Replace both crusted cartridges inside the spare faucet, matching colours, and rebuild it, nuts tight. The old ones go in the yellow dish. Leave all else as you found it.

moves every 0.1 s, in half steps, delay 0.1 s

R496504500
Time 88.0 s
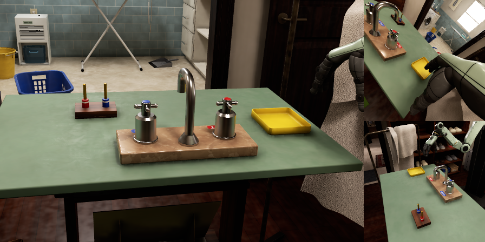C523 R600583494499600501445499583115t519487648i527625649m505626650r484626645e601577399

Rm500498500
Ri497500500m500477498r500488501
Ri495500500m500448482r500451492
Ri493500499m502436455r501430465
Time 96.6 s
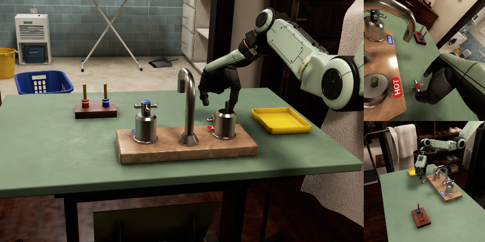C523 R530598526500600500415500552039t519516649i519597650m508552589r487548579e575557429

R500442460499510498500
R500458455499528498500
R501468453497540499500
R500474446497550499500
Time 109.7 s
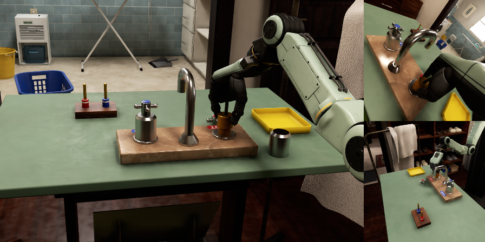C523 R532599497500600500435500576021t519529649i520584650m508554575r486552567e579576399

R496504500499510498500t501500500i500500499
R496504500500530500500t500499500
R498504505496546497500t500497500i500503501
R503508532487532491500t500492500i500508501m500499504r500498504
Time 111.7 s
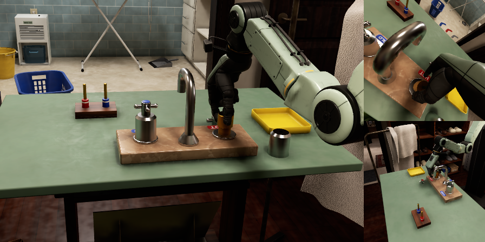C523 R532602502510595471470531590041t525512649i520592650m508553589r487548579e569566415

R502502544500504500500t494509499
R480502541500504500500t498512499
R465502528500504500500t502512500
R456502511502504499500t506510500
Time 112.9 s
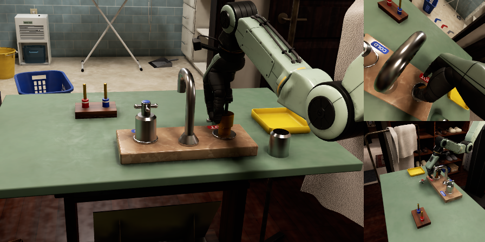C523 R529602500507595470480531593034t528518649i520592650m508553589r487548579e567566413

R537504524498504501500t491499499
R520504537497504499500t492504499
R505502542500504500500t494508499
R486502538500504500500t498510499
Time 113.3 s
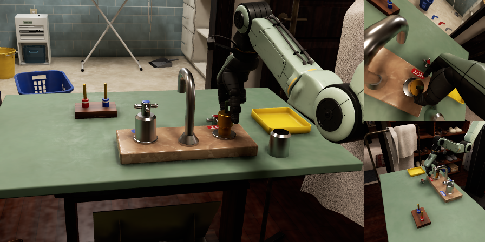C523 R536602506505595469484531594042t516511649i520592650m508553589r487548579e569564417

R469502531t503511500
R459502516502504499500t506510500
R454504498502506499500t508507500
R457504477500506500500t509501501
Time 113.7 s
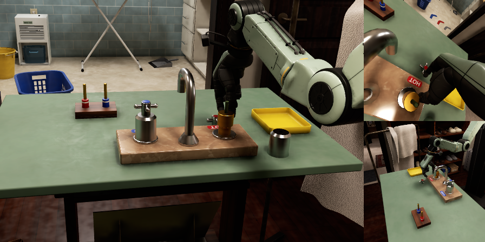C523 R531602512504595469487531594027t512526647i520592650m508553589r487548579e565560421

R469504460t509496502
R490506453500504500500t507491502
R511506454500506500500t503487502
R528506466499504498500t498487501
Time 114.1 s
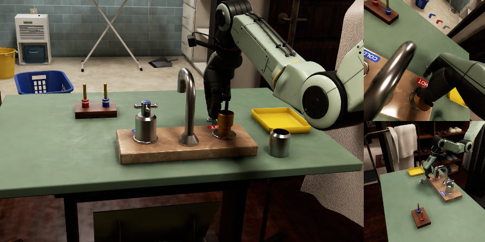C523 R526602504503595469491531595024t527529648i520592650m508553589r487548579e565564416

R538506481499504498500t494489501
R542506499500504500500t492493500
R540504518500504500500t491499500
R528502533t492504499
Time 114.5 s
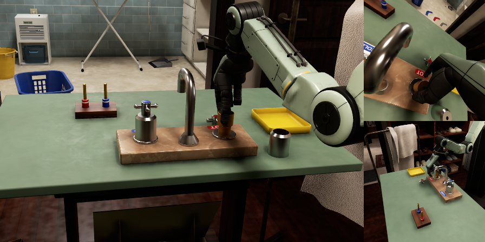C523 R534602501502595469495531595042t524511649i520592650m508553589r487548579e569567413

R510502542500502500500t494508499
R491504540500504500500t498509499
R473504531500506500500t502509500
R461502517t504507500
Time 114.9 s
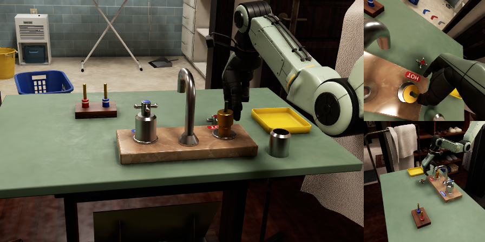C523 R536602510501595469498531595035t513518648i520592650m508553589r487548579e567562420

R455502500502504499500t506503501
R457502481506506499500t507498501
R467502465513506498500t505495501
R485500452521504498500t503492501
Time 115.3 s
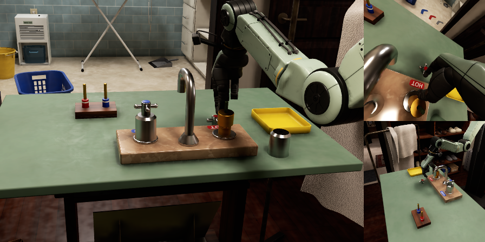C523 R528601510500596472501528596024t520529648i520592650m508553589r487548579e564562417

R504496445530504498500t499491501
R523492442533502499500t497492501
R531490445530500498500t495501500i500498500
R518494464519496497500t496502500i500495500
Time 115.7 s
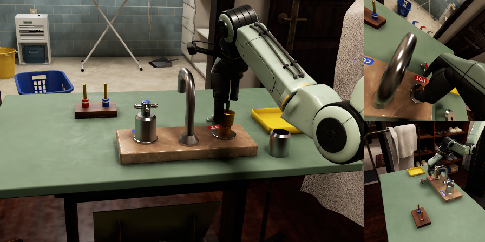C523 R530599499499600494504506600034t522519649i520592650m508553589r487548579e571575398

R503502487i500495500
R496506500500494500500i500494500
R496506500i500494500
R497504499499496498500i500494500
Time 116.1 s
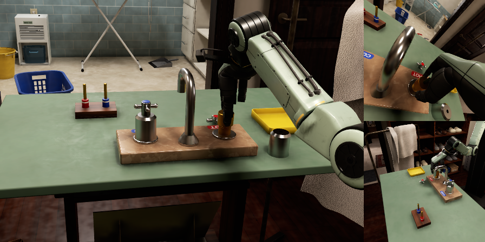C523 R532598497500600500501500600029t519521649i520586650m508553589r487548579e572576395

R497502499499490498500i501494500
R496504497500466500500t500508499i501493499
R496504497498442501500t501517497i502484496m500500497r500500497
R496504497498440501500t502526494i504475492m500500496r500500496
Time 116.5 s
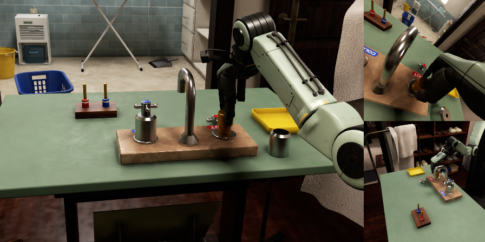C523 R532598497500600500482500598024t519525649i520583651m508553589r487548579e575576396

R498500496500466500500t502524494i504473491
R498496496500490500500t502526493i504471491m500500496r500500497
Rm500500496r500500497
Rt503527493m500500496r500500497
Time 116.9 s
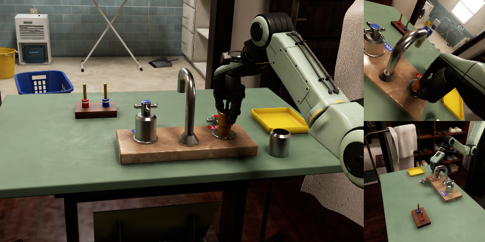C523 R532598497500600500461500592020t519527648i520580650m508553584r487548575e577576396

Rm500500496r500501497
Rm500500496r500501497
hold
Rm500500497r500501497
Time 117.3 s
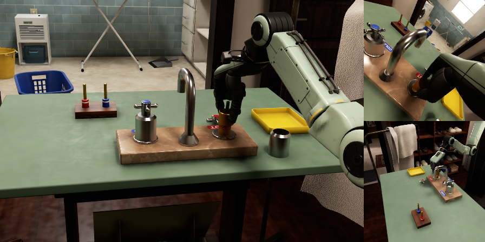C523 R532598497500600500461500592020t519527648i520580650m508553579r487549571e577576396

R497502499
Rm500501498r500501498
hold
R496502497r500501499
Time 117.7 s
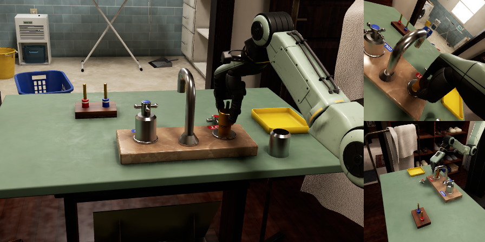C523 R532597497500600500461500592020t519527648i520580650m508553576r487550568e577576396

hold
hold
R497472499
R497442499
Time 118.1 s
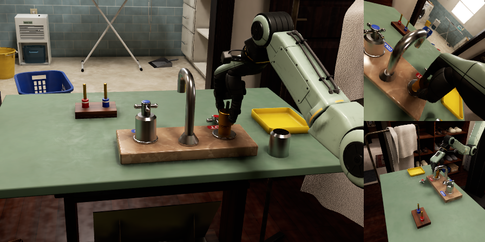C523 R532597497500600500461500592020t519528648i520581650m508554576r487551567e576576397

R497432499
R492436502499496498500
R477450520499480498500
R460468540499462498500
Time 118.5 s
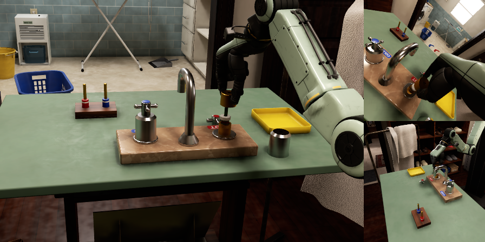C523 R531582497500600500458500591020t519528648i520580650m508554576r487551567e572572405

R447486555498450501500
R442498562498442501500
R450506556501444502500
R456514546501446502500
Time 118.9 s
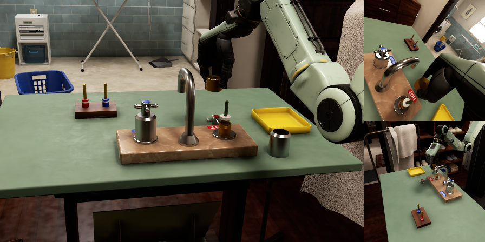C523 R520579509501600499426501567020t519528648i520580650m508554576r487551567e568561421

R461522539501450502500
R466532535501458502500
R469546528501466502500
R474558524501476502500
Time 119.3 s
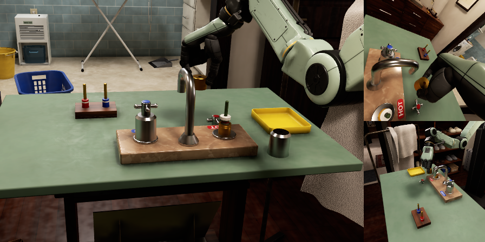C523 R513584518501600500407501537020t519528648i520580650m508554576r487551567e565551432

R480570519501488502500
R485578514
R490580507
R493576504
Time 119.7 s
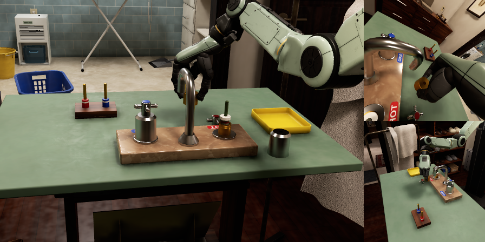C523 R509599522500600499404500529020t519528648i520580650m508554576r487551567e564548435

R497576499
R498564496
R500540496t505527492
R500520496t502515497i502484496
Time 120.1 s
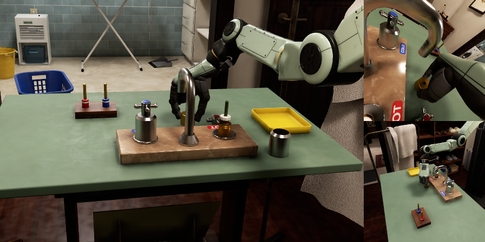C523 R508613523500600499404500529020t519528648i520580650m508554576r487551567e564547435

R500510496t500501500i500498500
R497506495t499500500i500501500
Rt499499500
Ri500500499
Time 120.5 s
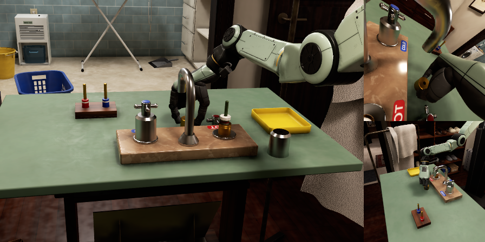C523 R508614523500600500404500530023t519526649i520583651m508554576r487551567e564547435

Rt500499500i500500499
Rt500496500i499504500
Rt501492500i500510500m500499506r500498505
Rm500499507r500497508
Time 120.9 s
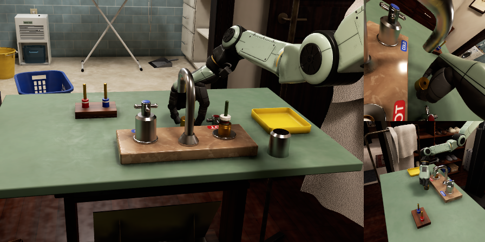C523 R508615523500600500404500530027t518523649i520585650m508554576r487551568e564547435

Rt501497500i500505500m500500507r500498509
Rt500501500m500500507r500499507
R501500497t500502500m500500506
Rt500502500m500499505r500500502
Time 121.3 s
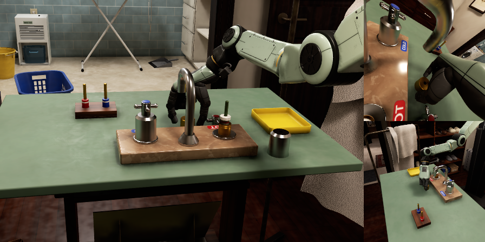C523 R508615523500600500404500530034t519519649i519592650m508553586r487548578e564547435

R500502496r500500501
Rr500500501
hold
R498498496t500501500i500498500
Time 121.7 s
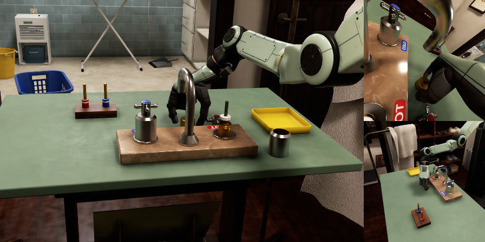C523 R508615523500600500404500530032t519520649i519592650m508552589r487548579e564547435

R499476498t500505500i500494500
R499450498
R498436496t500504500i500494500
R496434497t500504500i500496500
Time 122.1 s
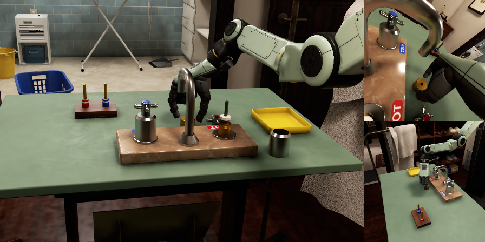C523 R509607523500600500405499530026t520524649i520587650m508552589r487548580e565548434

R495434498t500504500
R494434496t500501500i500497500
R493432495t500505499i501493499m500500499r500500499
R490428494t500501500i500499500m499501500r500500501
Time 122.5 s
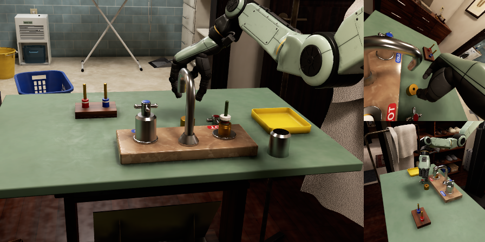C523 R508591523500600500405499530021t520528649i520583650m508552589r487548580e564547435

R488428493r500500501
R484428490
R472428485499504498500
R462434477499508498500i500501500r500500499
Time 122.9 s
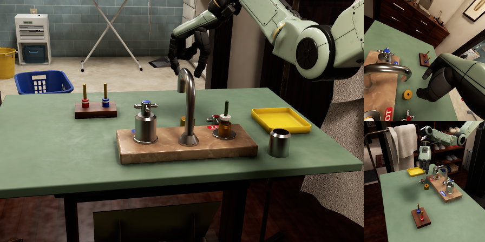C523 R506574521500600500405500530020t520529649i520582650m508553589r487548580e560544437

R443464461499510498500
R428498449499514498500
R428520435499516498500
R438528424500516500500
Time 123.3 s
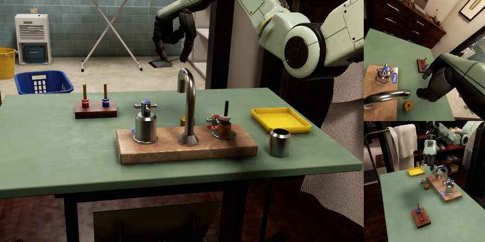C523 R493567512500600500408500539020t520529649i520583650m508553589r487548579e553547430

R457530417500516500500
R469532410500514500500
R476544416500512500500
R482556428497510499500
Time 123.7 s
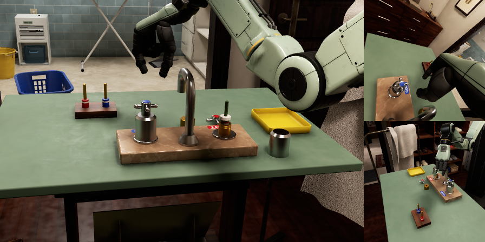C523 R484573493500600501413500550020t520529649i520583650m508553589r487548579e552559415

R490542458497506499500
hold
R496504502
R496504502
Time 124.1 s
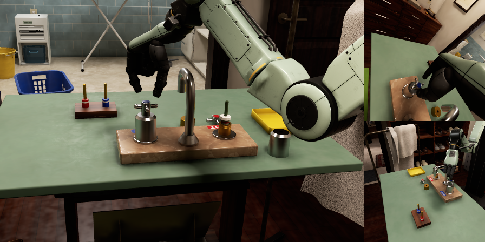C523 R483580485500600500415500553020t520529649i520583650m508553589r487548579e553562410

hold
hold
R496504500
R495506503
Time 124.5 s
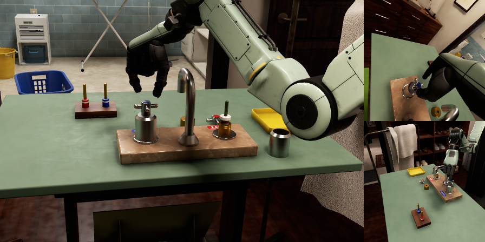C523 R483580485500600500415500553020t520529649i520583650m508553589r487548579e553562410

hold
hold
hold
R497524499
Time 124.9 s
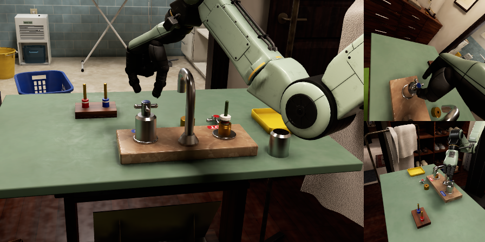C523 R482580485500600500415500553020t520529649i520583650m508553589r487548579e553562410

R497544499t500502500i500497500
R496552500t500501500i500498500
R496546502500502500500t500505499i500494499m500499499r500500499
R497534499t500501500i500498500m500500501r500500501
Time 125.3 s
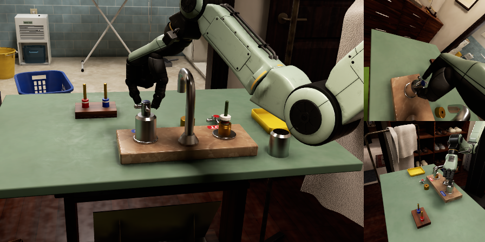C523 R482589485500600500415500553017t520530649i520580650m508553589r487548579e555565408

R497520499t500504500i501495500m500500501r500500501
Ri501496500
Rt499504500i500494500
Rt499504500i499499500
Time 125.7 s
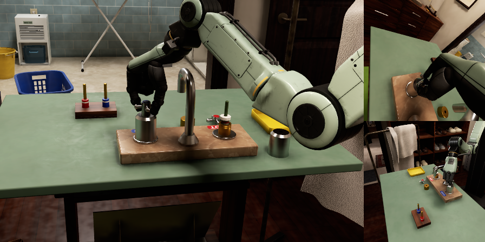C523 R482591485500600500416500554011t520534649i521576650m508553590r487548580e556565407

Rt500504500
Rt500504500
Rt500504500
Rt500501500i500496499m500500499r500500499
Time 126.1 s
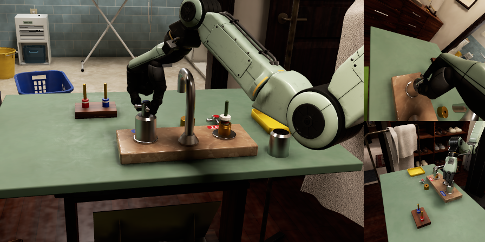C523 R482591485500600500416500554007t519538649i521577651m508553590r487548580e556565407

Rt500504499i501492498m500500497r500500497
R496500502m500499496r500500496
R496474502t501506498i501492498m500500496r500500496
R492448497m500500496r500500496
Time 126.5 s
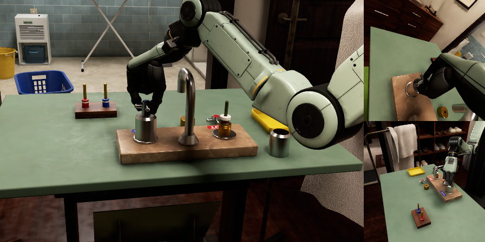C523 R482589485500600500416500554006t519538649i521574650m508552586r487548576e555565408

R465448488t501507498i501492498m500500496r500500497
R435468476t501508498i501492498m500500496r500500497
R412490470t501509498i501491498m500500496r500501497
R404510467t501510497i501490497m500500496r500501497
